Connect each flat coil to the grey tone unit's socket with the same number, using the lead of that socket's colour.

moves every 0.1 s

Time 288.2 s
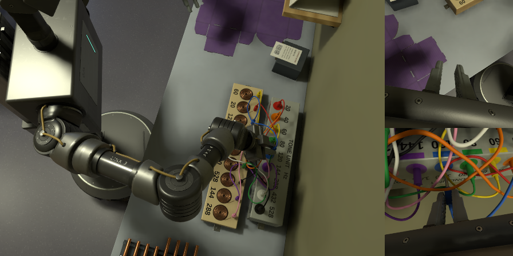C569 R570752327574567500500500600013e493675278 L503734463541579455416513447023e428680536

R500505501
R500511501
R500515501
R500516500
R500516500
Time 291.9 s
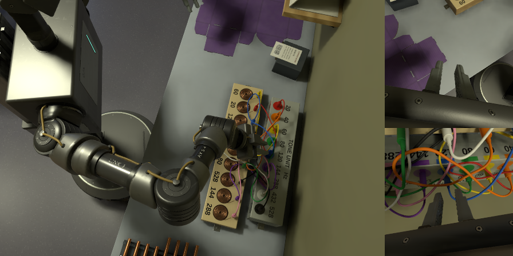C569 R562748328574567500500500600023e491673276 L503734463541579455416513447023e428680536

R475450496512512507500
R476464495516517509500e485471494
R478477494519519511500
R479487495519520512500
R480490495519520512500
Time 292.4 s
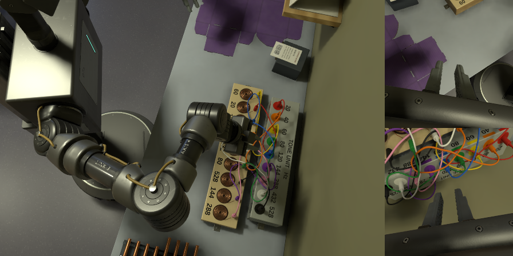C569 R551732326563577501528475593023e484661271 L503734463541579455416513447023e428680536

R480492495519519512500
R480494495519519512500
R479495496520519511500
R480496496519519511500
R480498496519519512500
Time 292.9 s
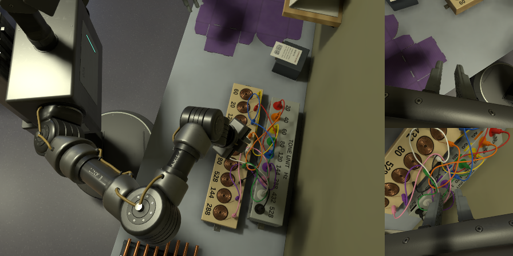C569 R541728323549586510562457566023e478661263 L503734463541579455416513447023e428680536

R480499497519519512500e487505481
R480500497519519511500e486507480
R481501497519519511500e485510478
R481502497519519511500
R481503497520519512500
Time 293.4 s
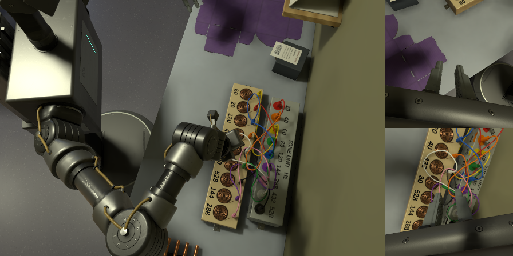C569 R531728322538589525586456526023e472665253 L503734463541579455416513447023e428680536

R481504497519519512500
R481504497519519511500
R481505497519519511500
R482506497520518511500
R482507497520519511500
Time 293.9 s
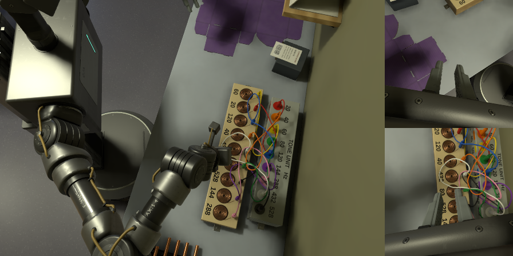C569 R521731321532584543595473482023e462675242 L503734463541579455416512447023e428680536

R482508497519519511500
R481508497519519511500
R483508497518517511500
R489506498512511507500
hold
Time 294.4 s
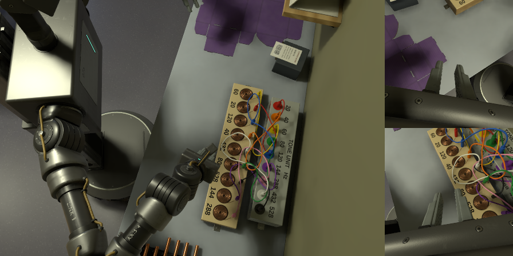C569 R513735319534575558587499451023e449686232 L503734463541579455416513447023e428680536

hold
R500500501500500500500
hold
hold
R503504498492493497500e509490505
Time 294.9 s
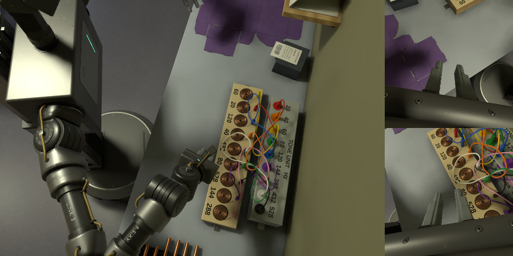C569 R513735319534574558587500450023e449686232 L503734463541579455416513447023e428680536

R507508498483486493500
R510510499478482491500
R510511500478481491500
R509510499478481491500
R509510497478482491500
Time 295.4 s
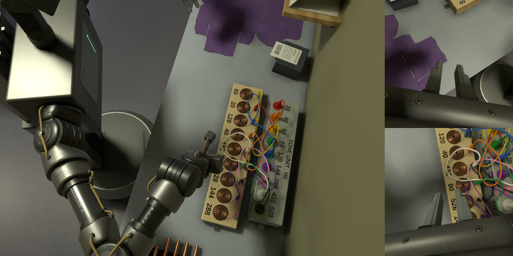C569 R517739319531585543595478477023e461678240 L503734463541579455416512447023e428680536

R509509497478482491500
R510509498478482491500
R510508498479482491500
R510508498479482491500e521486525
R510508497478482491500e520486524
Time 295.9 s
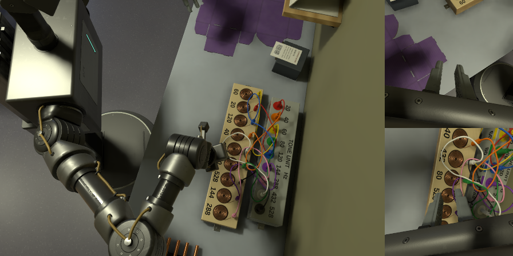C569 R522744317535592517589461523023e472672251 L503734463541579455416513447023e428680536

R511508498478482491500e520486526
R511508499478481491500e519484529
R511507499478482491500e518485529
R511506498479482491500e517490529
R511507499479482491500e516489530
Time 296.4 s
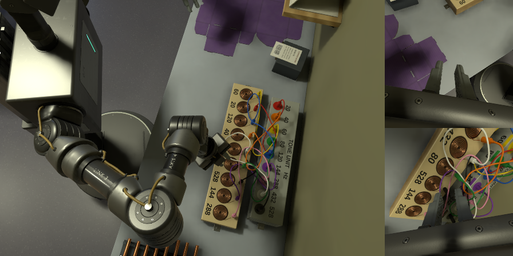C569 R527748316546589497572465560023e482665265 L503734463541579455416513447023e428680536

R511507499479482491500e515487532
R511506499479482491500e515491532
R512507499479482491500
R513510500479482491500
R515520499480483491500
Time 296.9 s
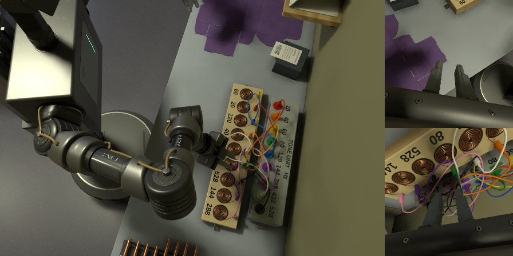C569 R534752316564575483540486591023e490663279 L503734463541579455416513447023e428680536

R517529498483486492500
R516535498489491495500
R514535498495495498500
R511527501
R507517505
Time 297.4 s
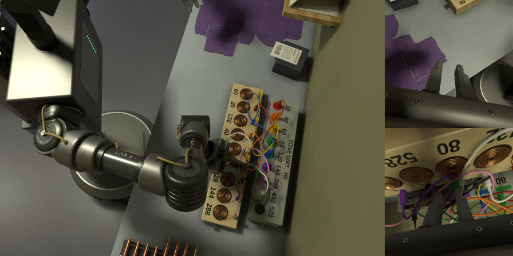C569 R541767315572567481526500597023e496678284 L503734463541579455416513447023e428680536

R505508510
R505504511
R507503507
R509504501
R511505498
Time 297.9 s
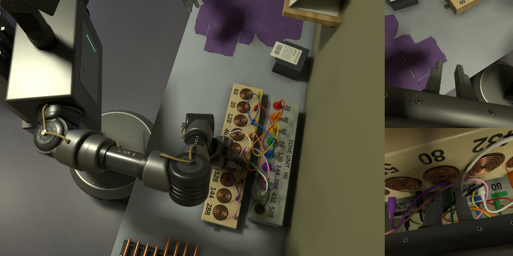C569 R545770319572567481526500597023e498681287 L503734463541579455416513447023e428680536

R511504497
R507502498
hold
hold
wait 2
R500500500500500500477
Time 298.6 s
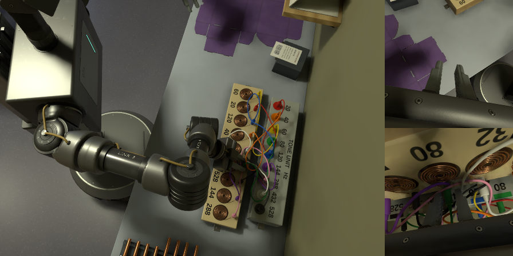C569 R548771318572567481526500597023e498682285 L503734463541579455416513447023e428680536

hold
hold
hold
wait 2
R500497501
R500495501
